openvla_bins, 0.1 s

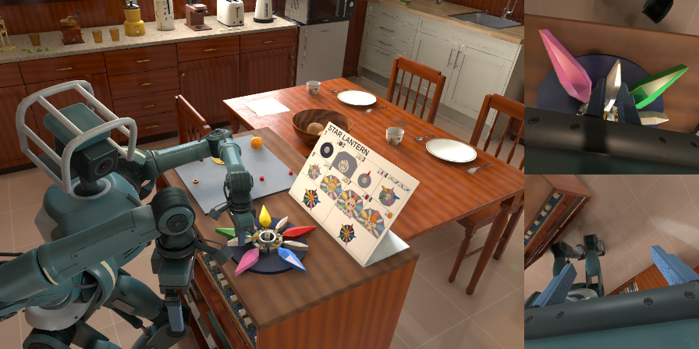R -149 233 788, -3 83 55, -1 55 -83, 110. L -67 196 1261, -3 84 55, -37 -52 77, 17. Base. Camera 911, 2 -83 -55

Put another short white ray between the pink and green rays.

128 128 128 128 128 128 255 128 131 130 128 128 128 0 128 128 128
